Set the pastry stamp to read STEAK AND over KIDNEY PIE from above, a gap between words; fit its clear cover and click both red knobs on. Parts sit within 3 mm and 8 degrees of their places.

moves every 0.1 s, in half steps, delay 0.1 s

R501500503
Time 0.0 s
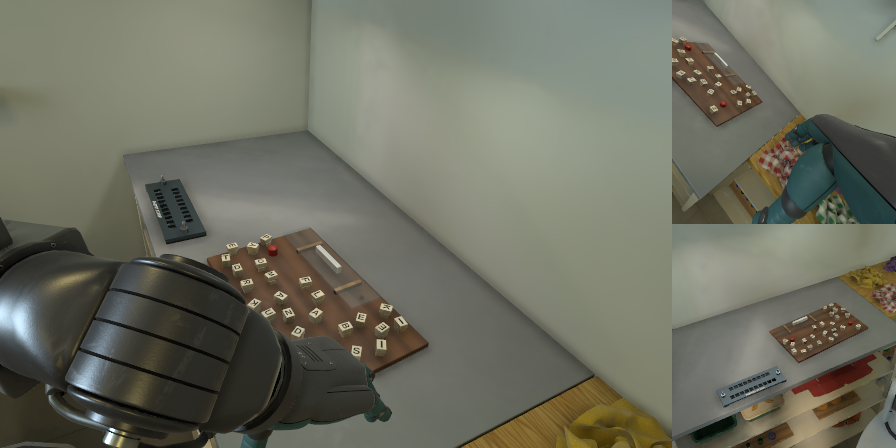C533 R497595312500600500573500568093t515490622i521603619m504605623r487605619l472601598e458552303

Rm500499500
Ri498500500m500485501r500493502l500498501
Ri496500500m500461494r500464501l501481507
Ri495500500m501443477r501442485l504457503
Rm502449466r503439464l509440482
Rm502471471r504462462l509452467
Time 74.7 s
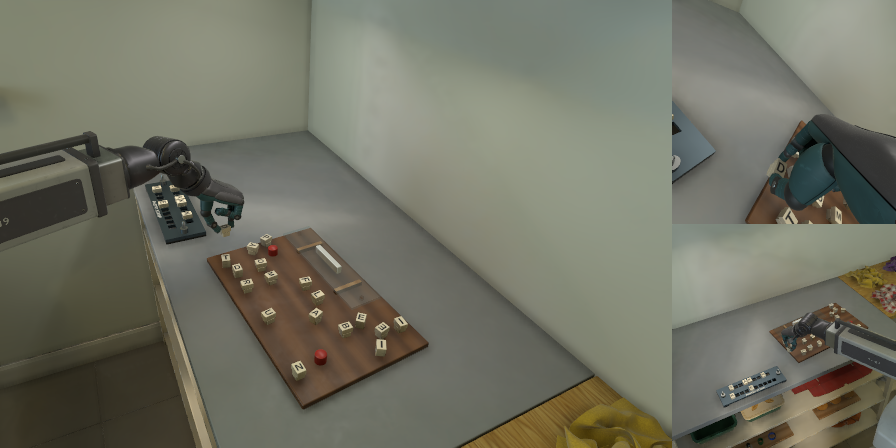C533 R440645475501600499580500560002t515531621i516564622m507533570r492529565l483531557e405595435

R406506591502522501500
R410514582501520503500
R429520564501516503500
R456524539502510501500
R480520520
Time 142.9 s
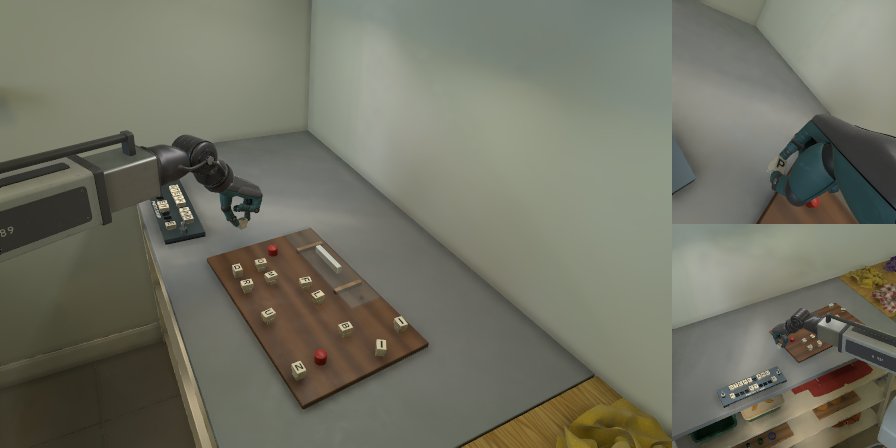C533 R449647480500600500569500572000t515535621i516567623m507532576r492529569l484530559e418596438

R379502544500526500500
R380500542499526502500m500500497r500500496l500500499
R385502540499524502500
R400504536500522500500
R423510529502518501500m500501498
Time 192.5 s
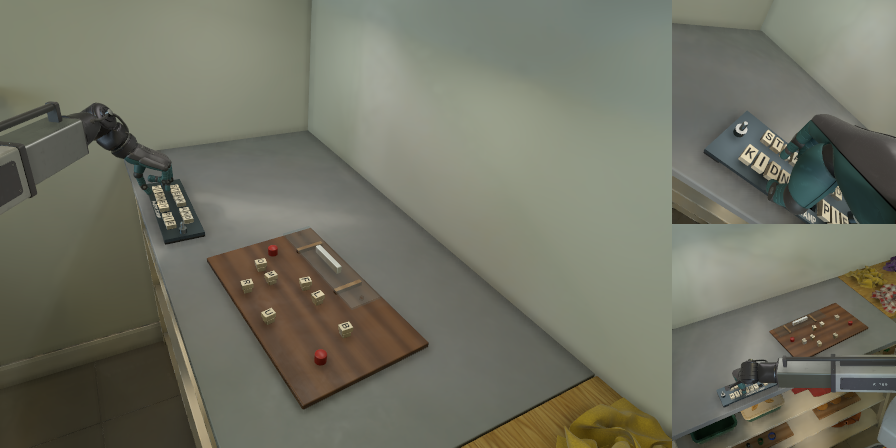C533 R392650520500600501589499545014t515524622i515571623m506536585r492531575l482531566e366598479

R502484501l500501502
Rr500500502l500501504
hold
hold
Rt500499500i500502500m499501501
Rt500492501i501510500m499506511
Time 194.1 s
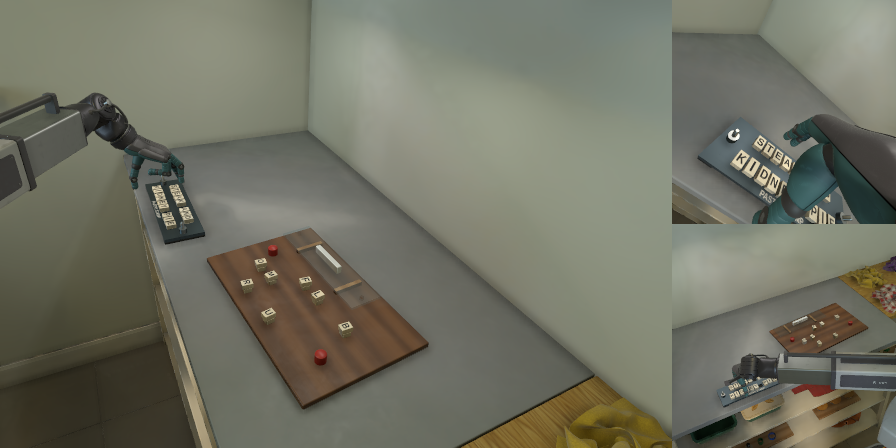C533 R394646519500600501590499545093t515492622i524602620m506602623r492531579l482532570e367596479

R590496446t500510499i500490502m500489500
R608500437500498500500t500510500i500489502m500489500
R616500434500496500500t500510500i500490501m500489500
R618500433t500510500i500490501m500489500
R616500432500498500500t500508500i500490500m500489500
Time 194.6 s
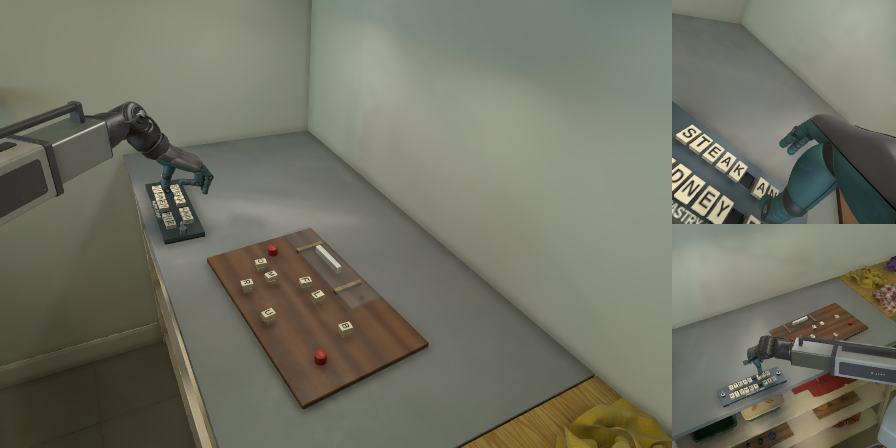C533 R419645504500600501588500547063t515507622i524586623m506584623r492531579l482532570e386595465

R616500432500498500500t500507500i500489500m500489500
R616500432498498499500t500506500i500491500m500489500
R618500433498498499500t500507500i500491500m500495500
R616500434500498500500t500507500m500495500
R616500432501496498500t500508500i500495500
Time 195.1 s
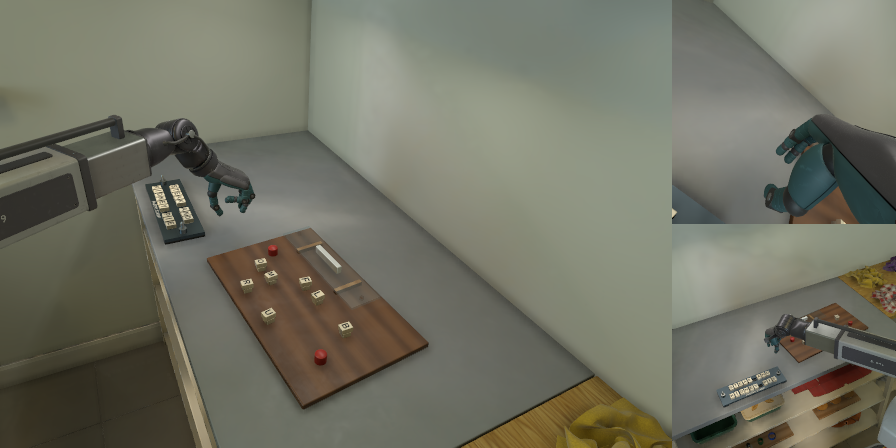C533 R449645486500600500587500549037t515519622i524571623m506570623r492531579l482532570e412595450

R615500431t500508500
R614500433498498499500t500505500
R618500433500498500500t500502499i500498499m500499499
R618500433500498500500t500502500i500499500m501500500
R614500433500498500500i500501500
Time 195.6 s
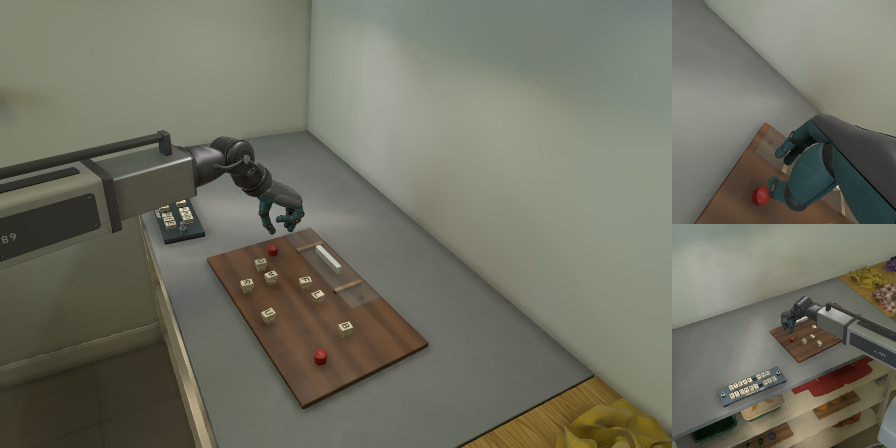C533 R480645468499600501586500552025t515527622i524566623m506566623r492531579l482532570e438595435

R605500438498498499500i500501500m500501500
R592500447499498497500
R568500463
R539500476
R518500489500500500500
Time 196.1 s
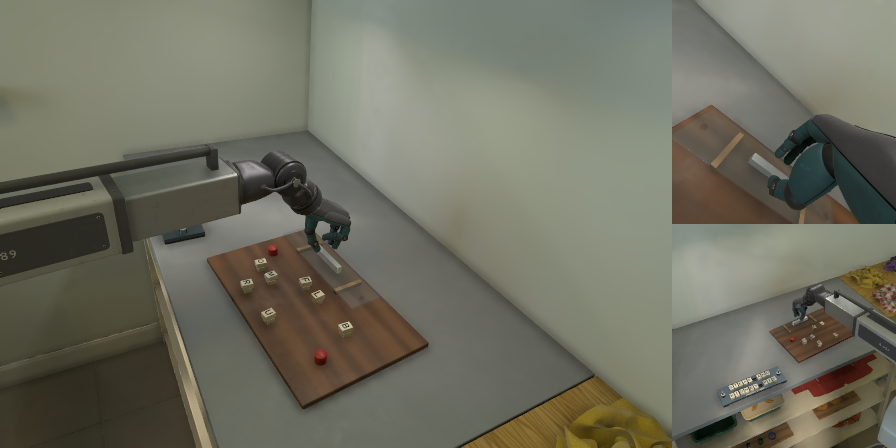C533 R504645454500600500585500553024t515528622i524567623m506567623r492531579l482532570e461595422

hold
hold
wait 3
R499500502
hold
hold
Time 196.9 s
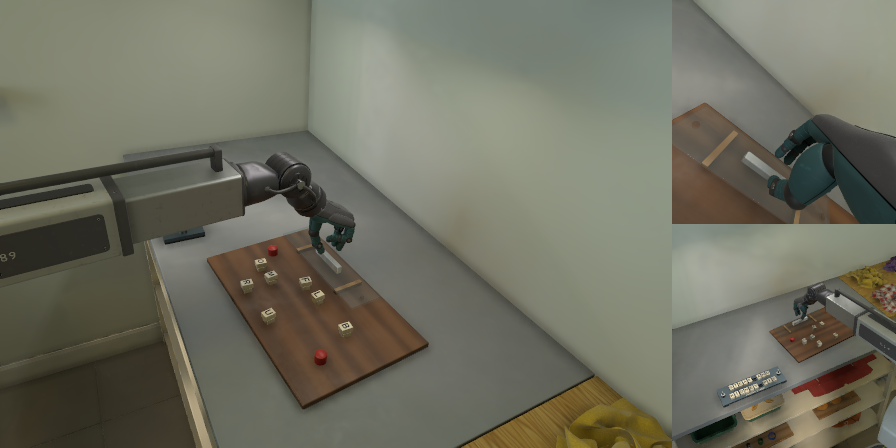C533 R504645454500600500585500553024t515528622i524567623m506567623r492531579l482532570e462595422

hold
R503510499
R503522499
R502534501
R500538500
R500526500500498500500
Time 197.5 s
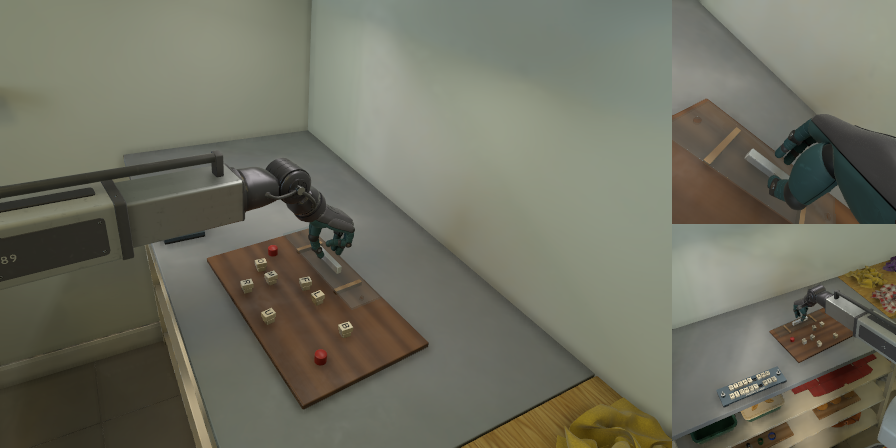C533 R504649454500600500585500553024t515528622i524567623m506567623r492531579l482532570e462598422

hold
hold
hold
Rt500504499i500498500m500497500
Rt500506499i500497500m500496500
Rt500505500i500497500m500496500
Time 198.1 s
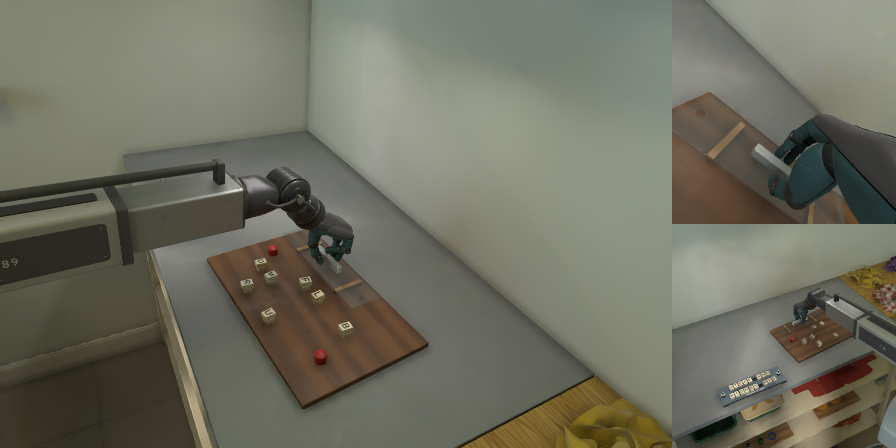C533 R504653454500600500584500554019t515531622i524565623m506565623r492531579l482532570e462601422

Rt500504500i500496500m500496500
Rt500503500m500496500
Rt499504500i500496499m500496500
Ri500496499m500496500
Rt500499500m500501500
Rt501506498i500501500m500497499r500500499
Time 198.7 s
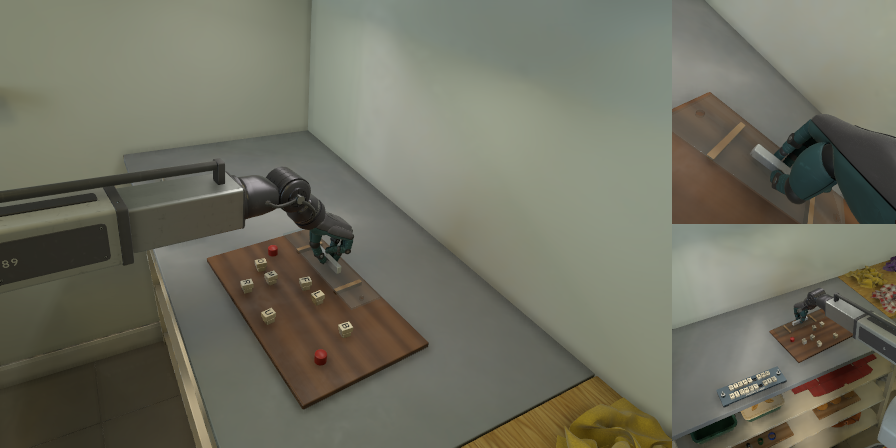C533 R504652454500600500584500554011t515535622i524560622m506560623r492531579l482532570e462601422

Rt502518492i499495499m500491496r500499496l501499498
Rt504529486i498489497m499485493l501499496
Rt504529484i497485495m499484491r500499496
R500490500m499483492r500499496l502499496
R497474503r500499496l501500496
R473460516500502500500t503528485i498485495r500499496l501500496
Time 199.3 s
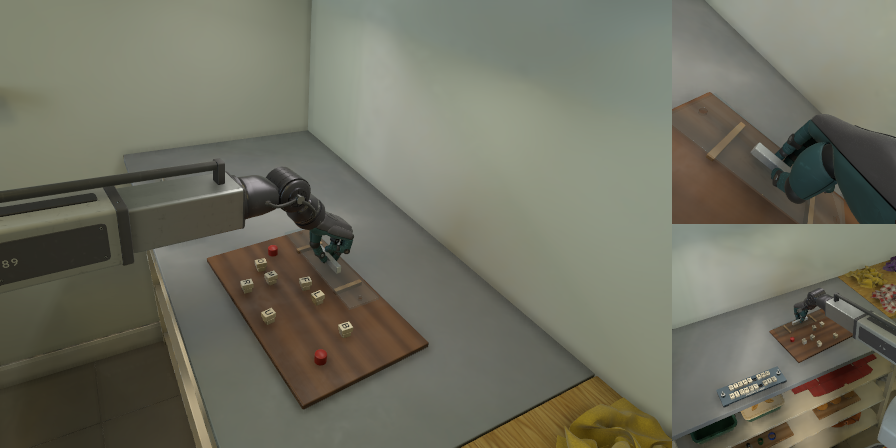C533 R504652454500600500584500554006t516538621i523560622m507559622r492530574l483531566e462600422

R435456536m497483491r500499496l501499496
R403466555500502500500r500499496l501500496
R386484562500504500500r500499496
R381494569r500499496l500500498
R382498567499502502500r500500496l500500498
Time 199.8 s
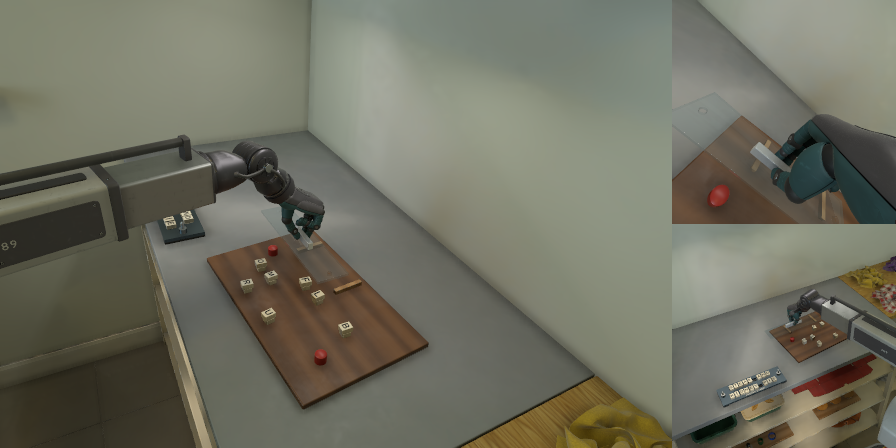C533 R485644465500600500585500552006t516538621i523560622m509559623r492528569l484531559e445594430

R382500567499504502500
R383500565
R382498567502502501500r500500497
R383498565502502501500
R382500567499504502500
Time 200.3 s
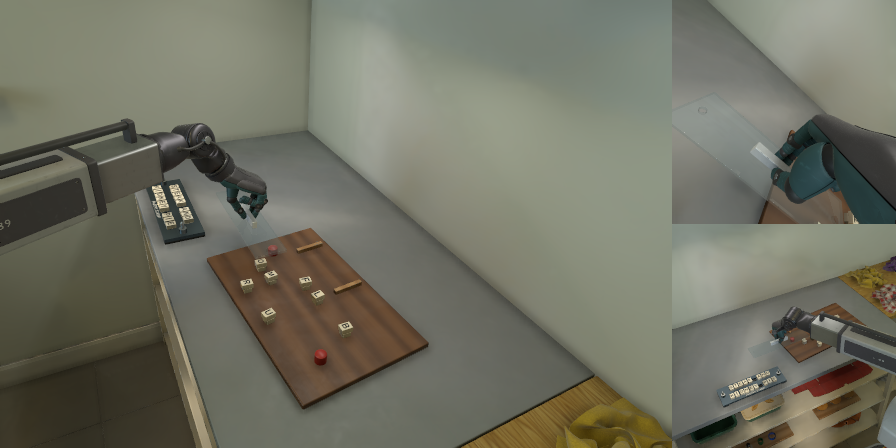C533 R454644482501600500587500549006t516538621i523560622m509559623r492528565l484531557e417593445

R382500567499504502500
R382498567
R383498565501502503500
R390500562
R397500558499502502500
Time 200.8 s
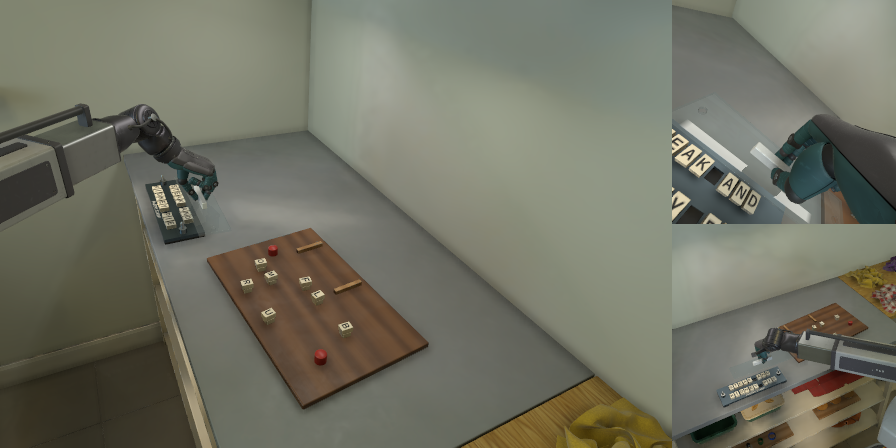C533 R418644502500600500589500546006t516538621i523560622m509559623r492528565l484531556e386593463

R420504545500502500500
R447510529
R476510513i498486495m496482490r500501498
R491506505501500503500
hold
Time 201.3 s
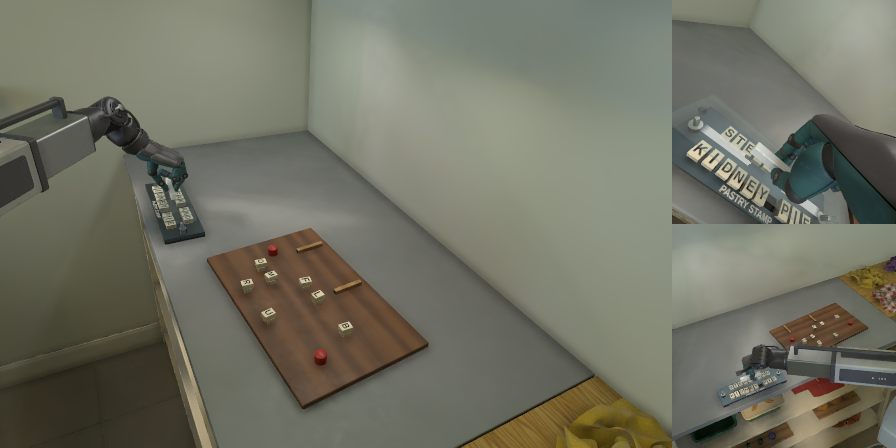C533 R403645511501600500589500545006t516538621i523560622m509559623r492528564l484531556e375595470

hold
R504498500
Ri498487496m495481489
hold
Rm497482490
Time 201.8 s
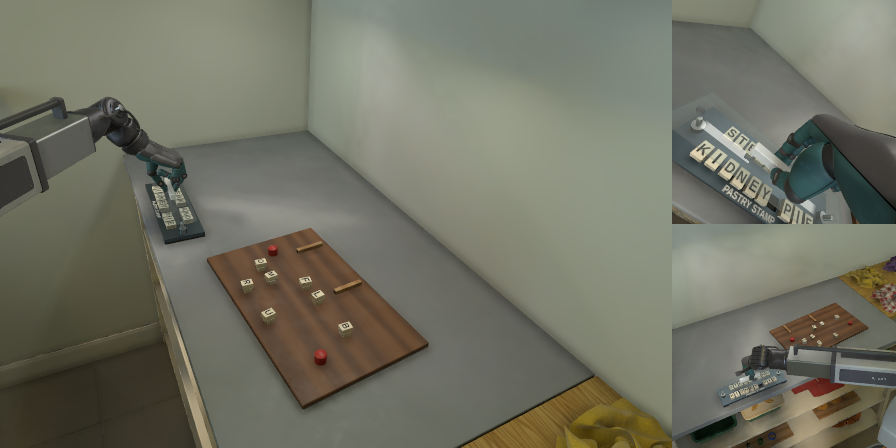C533 R403646511500600500589500545006t516538621i524560622m506559622r493529564l483531556e375595470

Rm500484492
R503498499m502486493
R503498497
hold
Rt501527486
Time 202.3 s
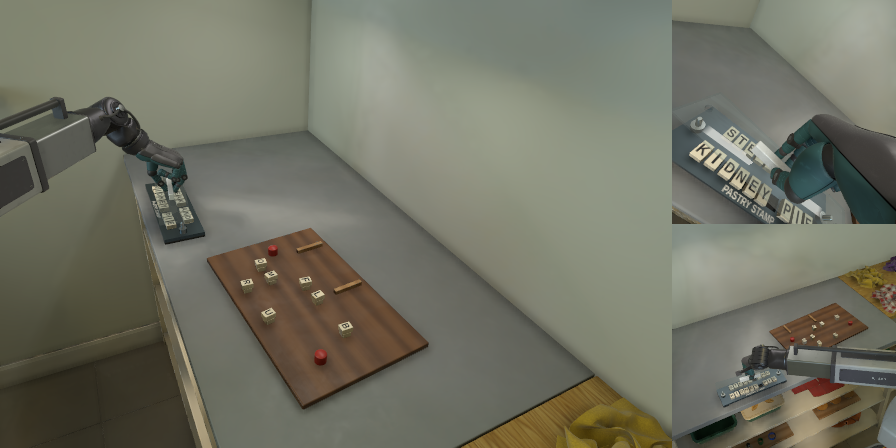C533 R403646511500600500589500545006t517538621i525560622m504558622r493529564l483531556e375595470

hold
hold
R503500499501494498500
R501500498502488496500
R502500496502486496500
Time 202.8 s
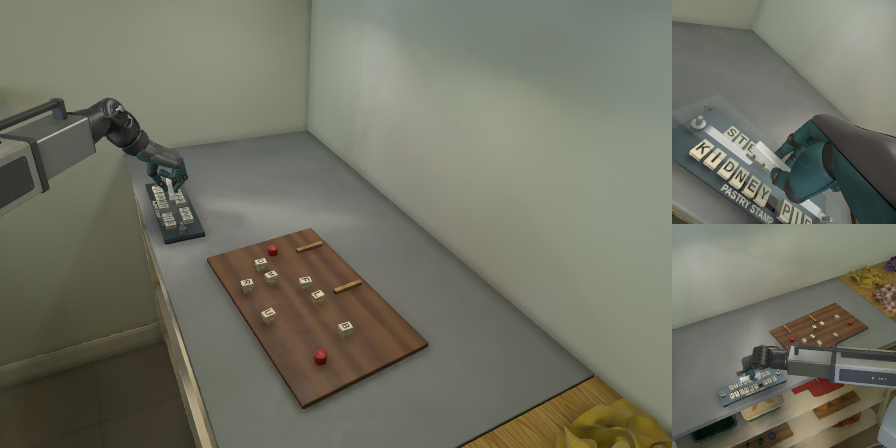C533 R403646511501600501588499548006t517538621i525560622m504558622r493529564l483531556e375595470

R502500496502488496500
R503502499501492498500t500527486i497485495m501485492
R502504501
R503506499
R503508499
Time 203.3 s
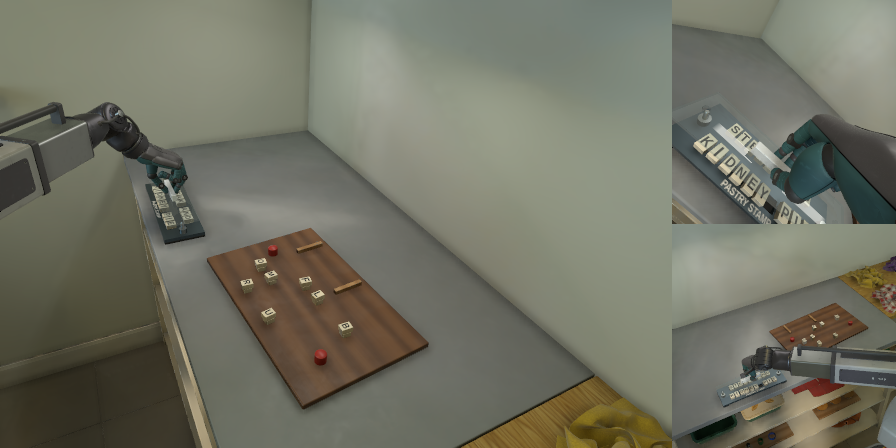C533 R403647511503600501584497554006t517538621i525560622m504558622r493529564l483531556e375596467

R503510499
R501510498
R502498501t499527486
R502498501
hold
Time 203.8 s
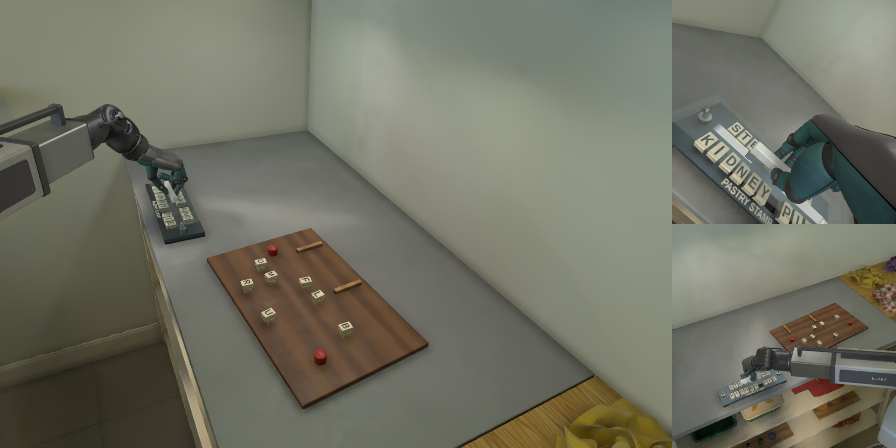C533 R403647511503600502584497554006t516538621i525560622m504558622r493529564l483531556e375597467

hold
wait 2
R503496499
R503492499500502500500
R502488501500506500500
R502488501500512500500
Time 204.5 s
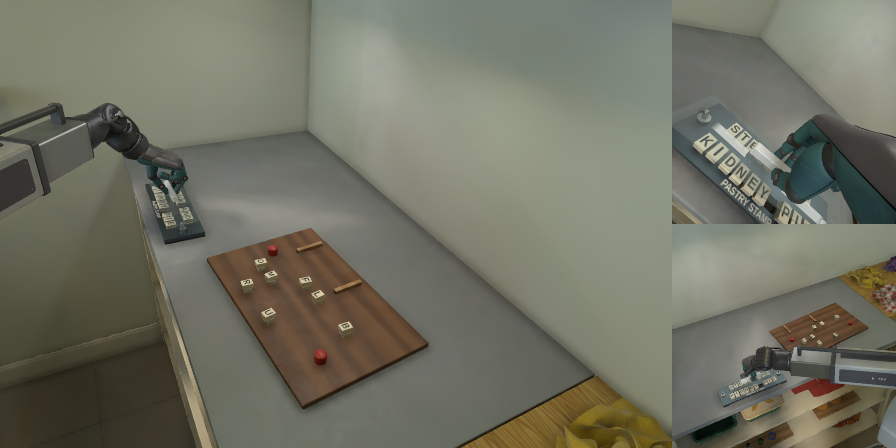C533 R403647510503600501585497553006t516538621i525560622m504559622r493529564l483531556e375597467

R502492501
hold
R503498499
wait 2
R503502499500502500500
R503506499t499527486i496485495m501484492
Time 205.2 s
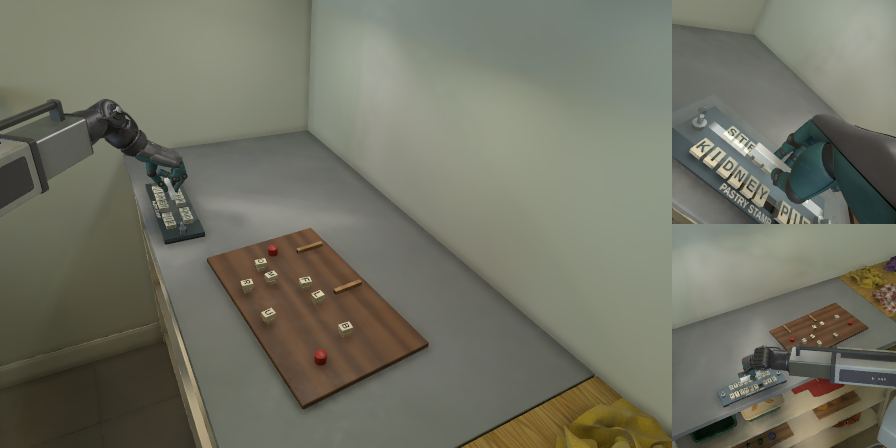C533 R403645511503600501587497549006t516538621i525560622m504559622r493529564l483531556e375595468

R502508501498502499500
R502510501
R502510501
R503510499
R503514499
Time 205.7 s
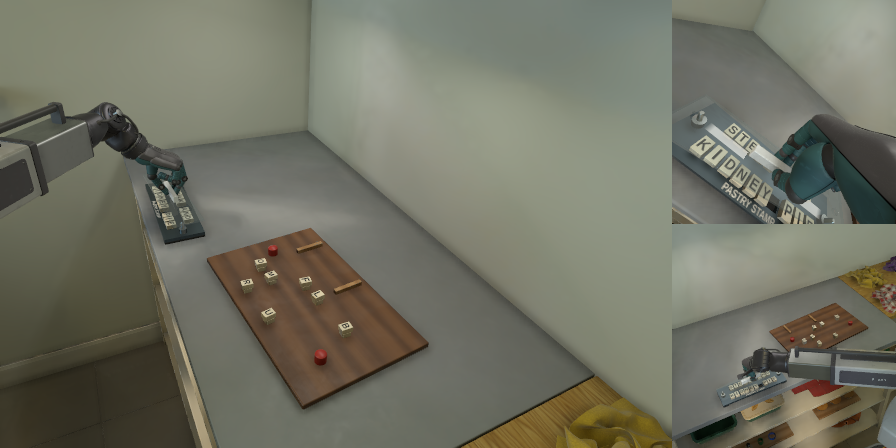C533 R403648511503600500588497548006t514538621i523559622m507559623r493529564l483531556e374597469

R503498499
hold
hold
hold
hold
hold
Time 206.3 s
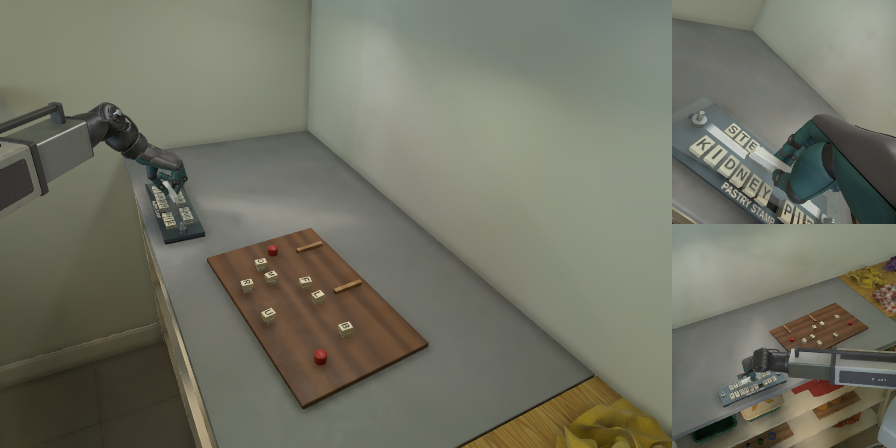C533 R403648511503600500588497548006t514538621i523559622m507560623r493529564l483531556e374597469

R503496499
R502492501500502500500t502527486
R502488501500514500500
R500488500501522498500
R500492500501518498500
hold
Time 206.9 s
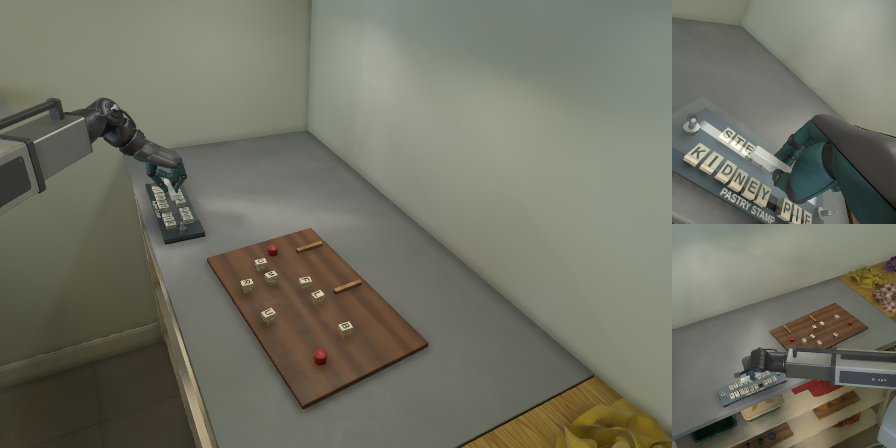C533 R403646511504600500592496539006t514538621i523558622m507560623r493529564l483531556e373596471

hold
hold
R502504501t503527487m498482491
R502508501498500499500
R502510501
R503510499
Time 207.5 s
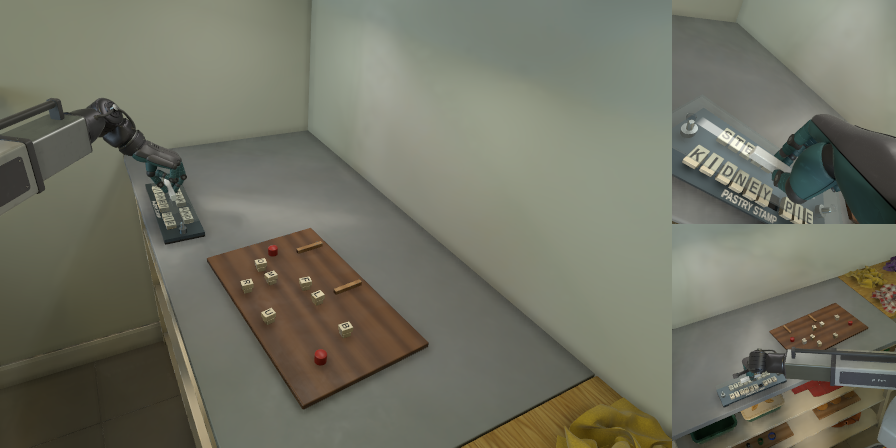C533 R403646511505600500593496537006t514538622i523558622m508559623r493529564l483531556e372597472

R503510499t504528486i498488496
R503512499
R503498499
hold
hold
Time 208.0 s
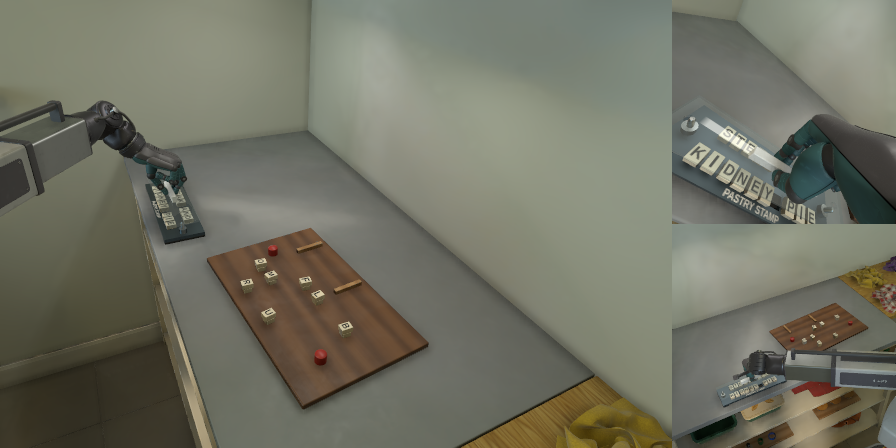C533 R403647511505600500593496537006t514537622i523558622m509559623r493529564l483531556e372598472

hold
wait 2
Rt505528486
R503500499498502504500
R503502499498502505500
R504506500498502504500
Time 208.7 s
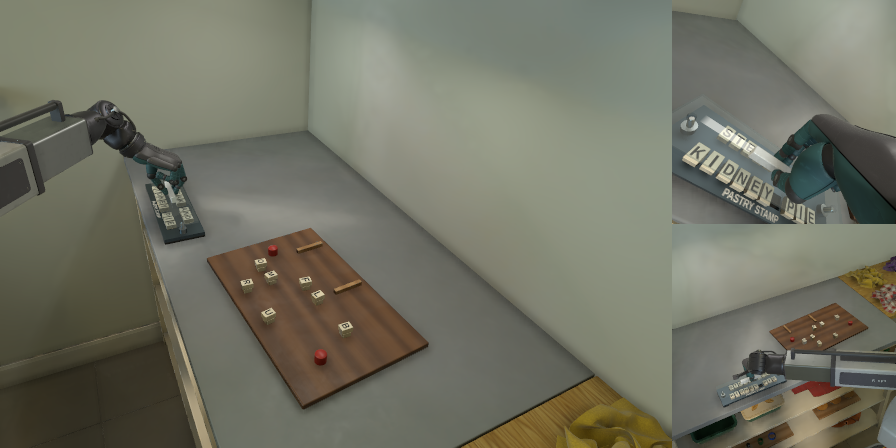C533 R403648511504600499593497537006t515537622i523558622m509559623r493529564l483531556e372597473

R502508501t505528485m496482490
R502510501
R503510499
R503510499
R503510499
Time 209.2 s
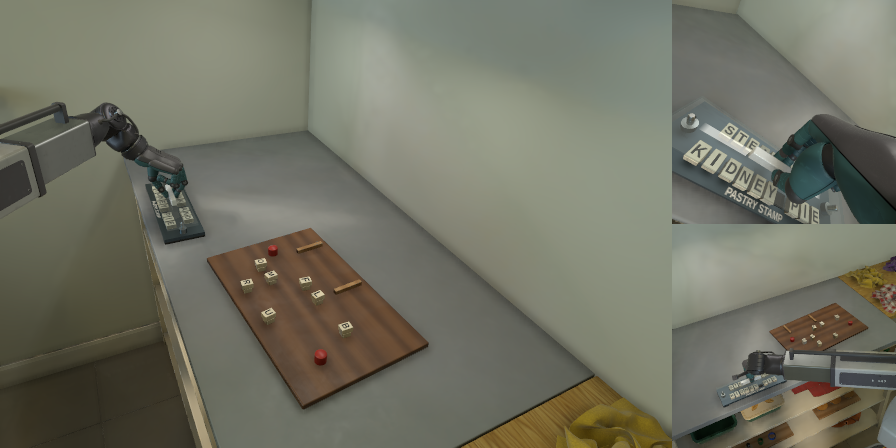C533 R403650511502600498593498536006t515537622i523558622m507559623r493529564l483531556e373599473

R503508499
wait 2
Rt503518493i499493498m498488495
Rt501503499i500499500m500498499r500500499
Rt500499500i500501500m500501500r500500501l500500501
Rr499500500l499500500
Rt500500499i500501500m500500499r500500499l500500499
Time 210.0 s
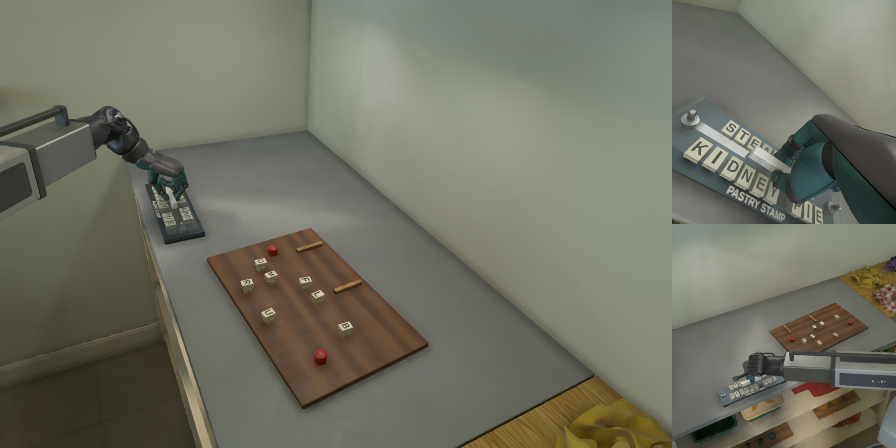C533 R403652511502600498593498536009t514536622i524560622m507561623r493529564l483531556e373600473

Rt500499500i500501500m500501500r500500499l501500500
Rt500496500i500504500m500504500l501500500
Rt501490500i500509500m500508500r500501506l500500506
Rt501490500i500511500m500508500r499501506
Rl499501509
Ri500503500m499502500r499501507l500500505
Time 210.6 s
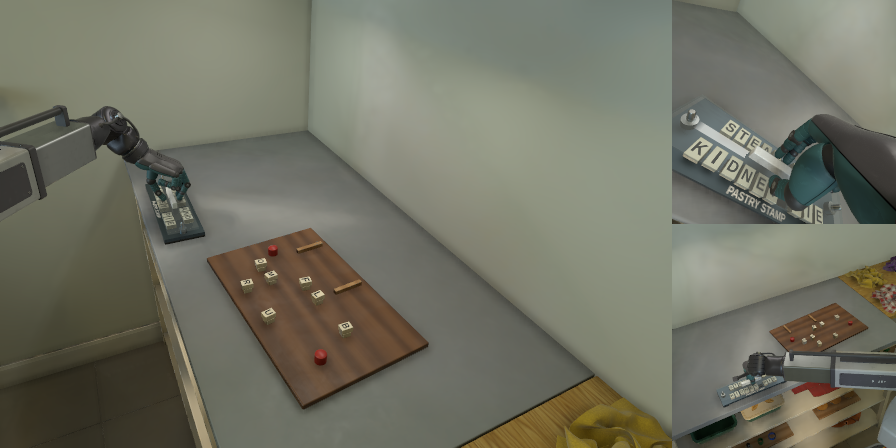C533 R403652511502600498593498536026t515527622i523568623m507568623r492529569l483531560e373601473

Rt500499500r499502507l500500506
R503494499i500499500r500500504l500500505
R505478498r500501503
R522464486499498502500l500501502
R558466458501492503500l500501502
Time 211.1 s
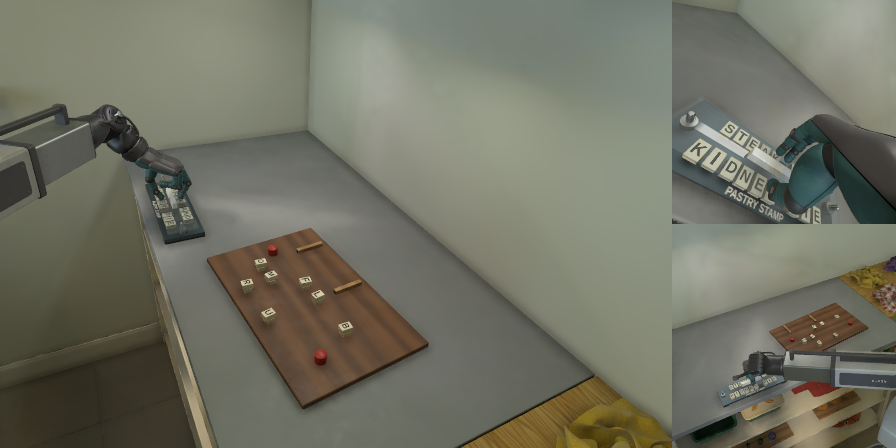C533 R403649510502600498593498536031t515524622i523571623m506570623r491531577l482531568e375597472

R589474435502486501500
R603488419500484500500l500501502
R608496413500484500500
R607500410500484500500
R604500407500486500500
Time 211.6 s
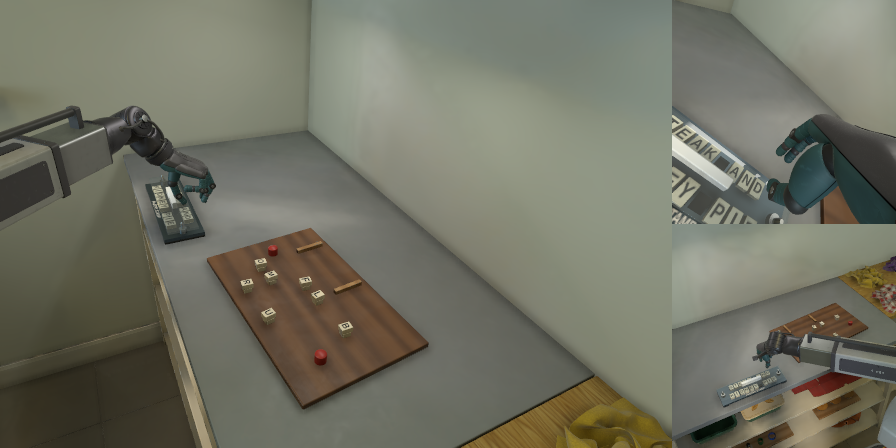C533 R424644494502600499589499546031t515524622i523571623m506570623r491531578l482532570e392594455

R600500405500486500500
R597500401500484500500
R596500399500484500500
R594500395500484500500
R589500396500484500500
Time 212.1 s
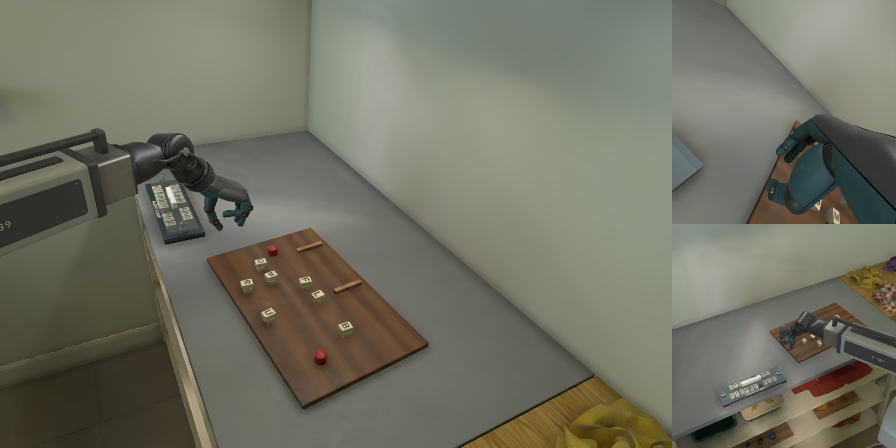C533 R450644468501600499581499559031t515524622i523571623m506570623r491531578l482532570e415594429

R588500393500486500500
R587500390500486500500
R583500390498484499500
R579500389498484499500
R575500387498484499500
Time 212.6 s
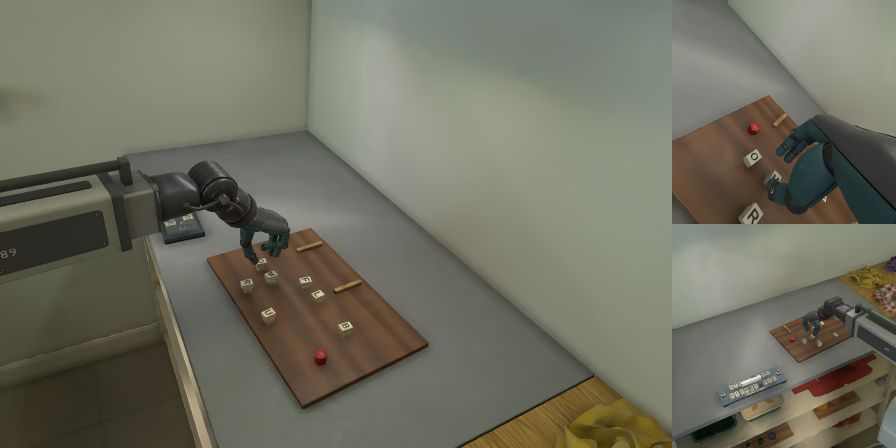C533 R473644440501600500572499570031t515524622i523571623m506570623r491531578l482532570e435594403

R572500385500484500500
R570502385499484502500
R569502382497484501500
R564504384498484499500
R556510391498486499500
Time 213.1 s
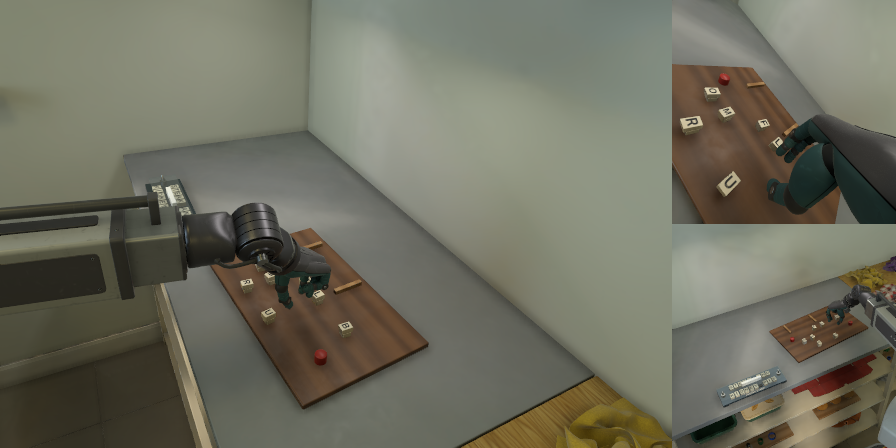C533 R492644409500600500561500579031t515524622i523571623m506570623r491531578l482532570e454594377

R543516410497488501500
R528522443499492502500
R515520472
R507512490498498499500
hold
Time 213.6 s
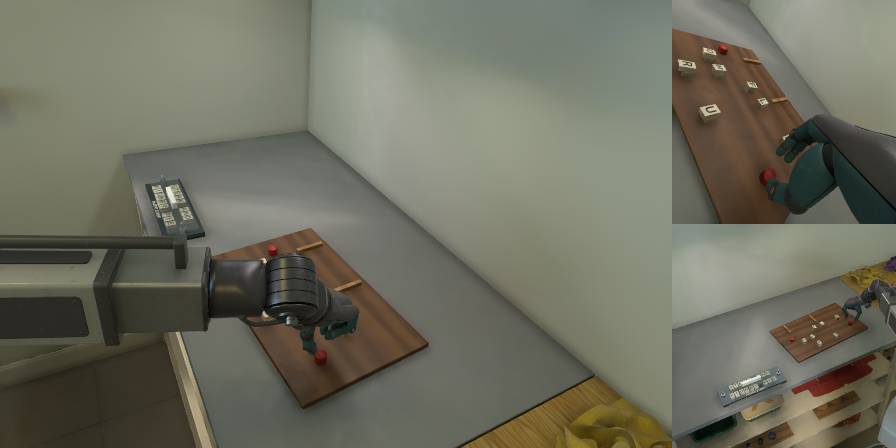C533 R501648389500600501553500585031t515524622i523571623m506570623r491531578l482532570e465597360

hold
hold
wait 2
R500500504
hold
hold
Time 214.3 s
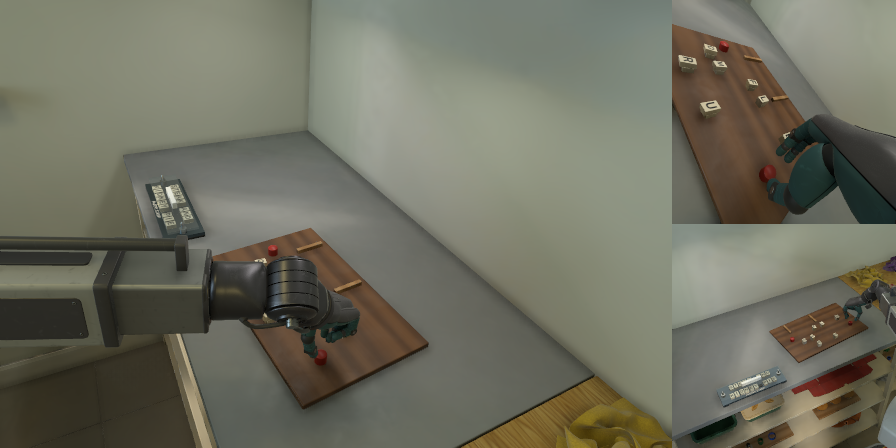C533 R501649389500600500553500585031t515524622i523571623m506570623r491531578l482532570e465598360

hold
R501512498
R501524498
R502536501
R502538501
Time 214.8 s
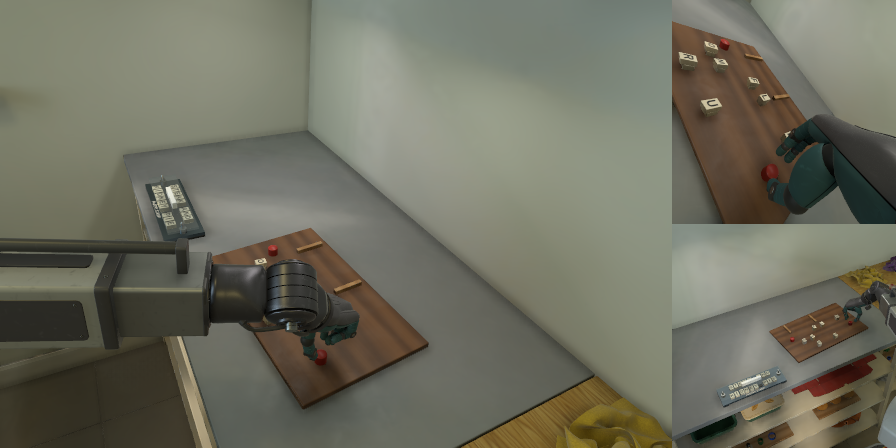C533 R501651389500600500553500585031t515524622i523571623m506570623r491531578l482532570e465599360

R502526501
hold
hold
hold
Rt500503500i500499500m500496500
Rt500505500i500498500m500495500
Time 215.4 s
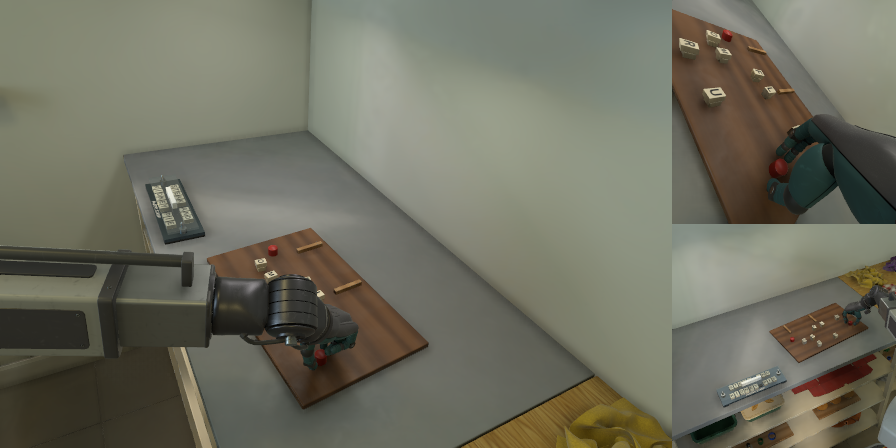C533 R501656389500600500553500585031t515524622i523571623m506570623r491531578l482532570e465604360

Rm500495500
Rt500504500i500498500m500495500
Rt500504500i500498500m500495500
Ri500498500m500495500
Rt500501500i500498500
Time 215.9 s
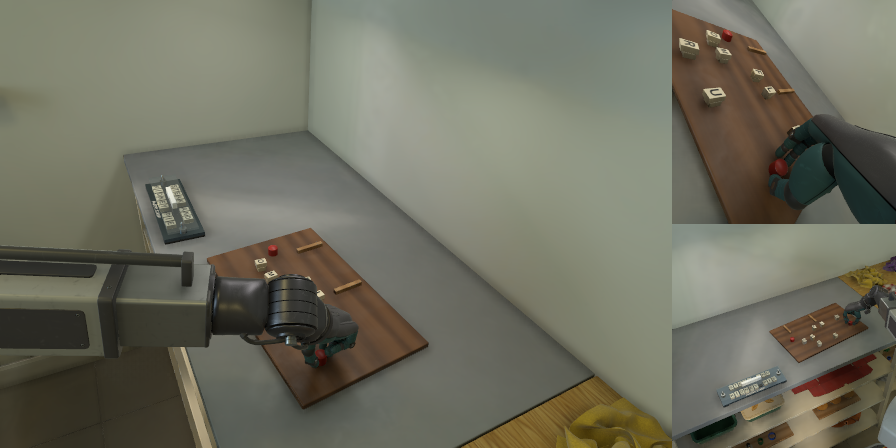C533 R501656389500600500553500585021t515530622i523568623m506563623r491531578l482532570e465604360

Rt500499500i500498500m500500499
Ri500498500
Ri500498501
Ri500497500
Ri500496500
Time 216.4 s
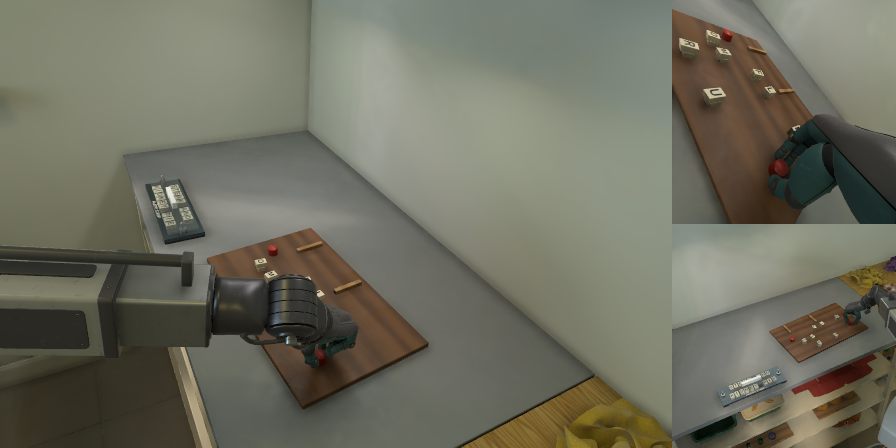C533 R501656389500600500553500585020t515529622i523565623m506562623r491531578l482532570e465604360

Ri500495499
Rm500501500
Rt500503499i500501500m500499500
Rt501509498i500499500m500497499r500499497l501500498
Rt501510498r500499496l502499496
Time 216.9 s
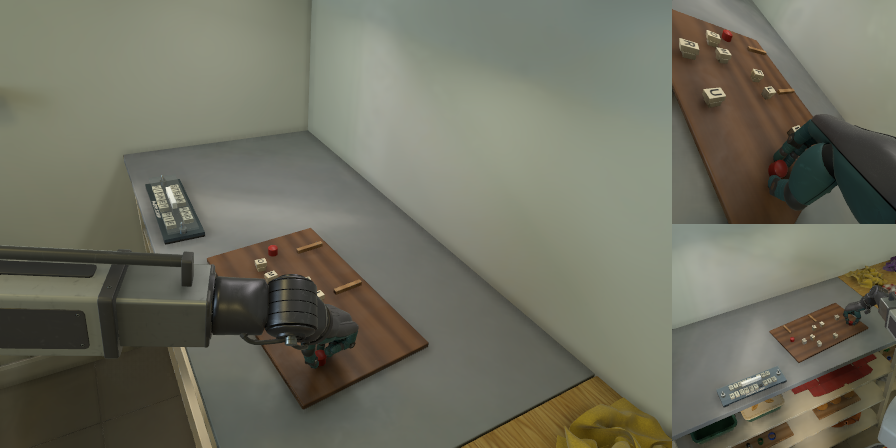C533 R501656389500600500553500585018t515529622i524562623m506562623r491531578l482532570e465604360

Rt501508498i499495499m500496499r500499496
R501490503t500508497i499494498m500495498r500499496l502499496
R499472506t500510496i499493498m500494497r500499496l501499496
R491458529500504500500t501511496r500499496l501499496
R478452567500510500500t501512496i499494499m499494498r500499496l501499496
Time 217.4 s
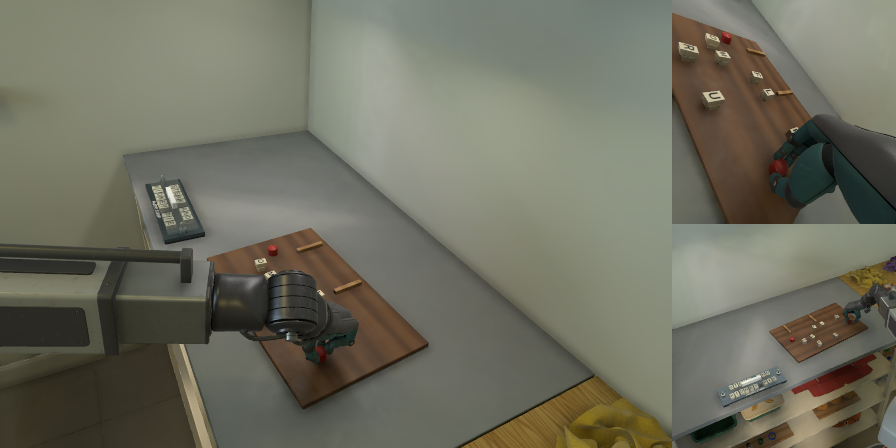C533 R501654389500600500553500585015t515532621i524561622m506561622r492530573l483530564e465602361

R463458602500512500500r500499496l501500497
R453474619500514500500t501513496i498493498m500493498r500499496
R444488624502516501500t502515495i498491498m500492497r500499496l500501498
R437498625502516501500t502516495r500499496
R431500618500516500500r500500496l500501498
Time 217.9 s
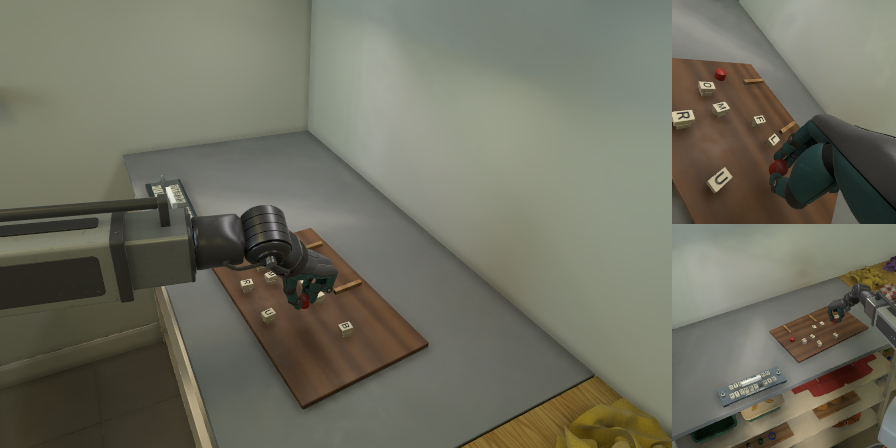C533 R489645418500600500563500577014t515532621i523561623m506561622r492528568l483530559e450594388

R426502616500516500500
R420500609502516501500t502517494r500500497
R414500606502516501500
R410500602502516501500
R403502597502516501500
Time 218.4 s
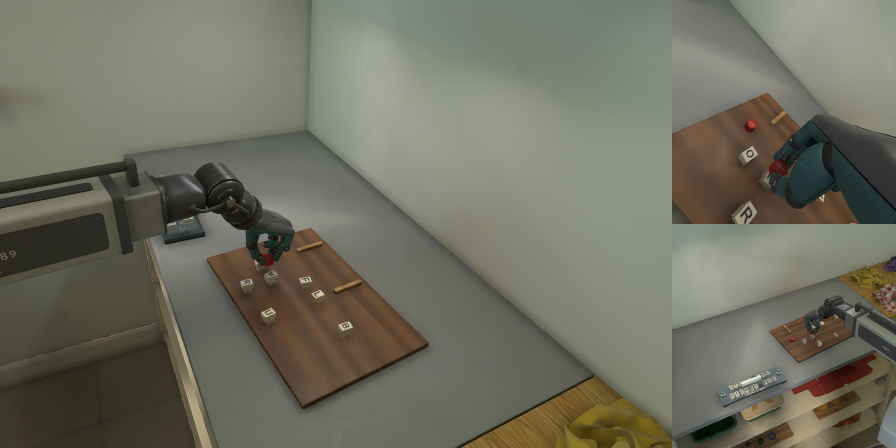C533 R468645447500600499574500567014t515532622i523561622m506561622r492528565l483531557e428594413

R400502589502516501500
R395500586500518500500
R391500580500518500500
R387500574502516501500
R389500566501516503500
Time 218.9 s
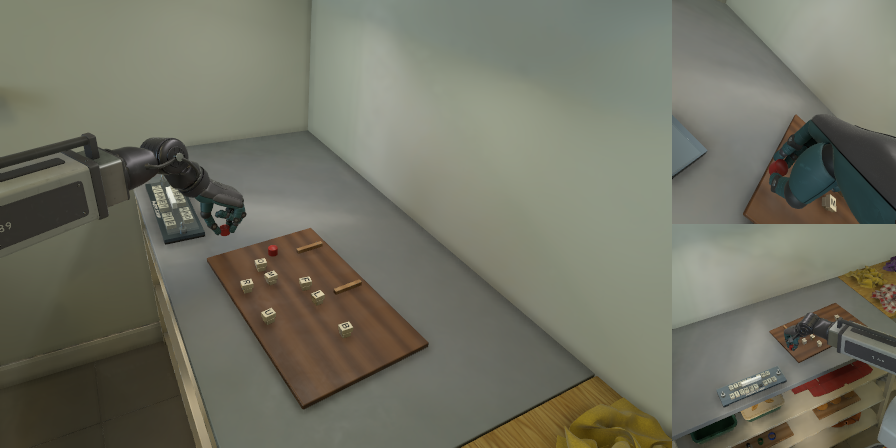C533 R443645468501600499583500556014t515532622i523561622m506561622r492528565l483531557e408594429

R396502556501516503500
R416506541501512503500
R447512524502506501500
R473512512
R492506503499502502500
